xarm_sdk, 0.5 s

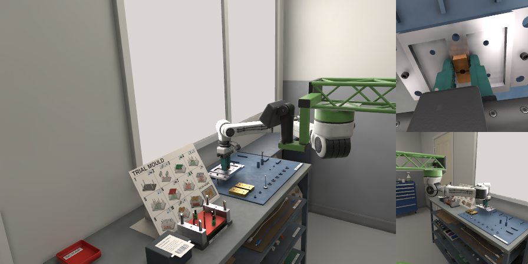R 885 -92 87, 0 -1 -100, 0 -100 1, 25. Base. Camera 59 1229 717, 58 -77 -26, -81 -59 -6
arm.set_servo_cartesian([884.7, -91.9, 86.9, 179.7, -0.2, 0.1])
arm.set_gripper_position(223)
base.move(0.0, 0.0, 0.0)

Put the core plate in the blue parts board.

arm.set_servo_cartesian([884.1, -90.5, 35.5, 179.7, -0.2, 0.1])
arm.set_gripper_position(0)
base.move(0.1, -0.1, 0.0)
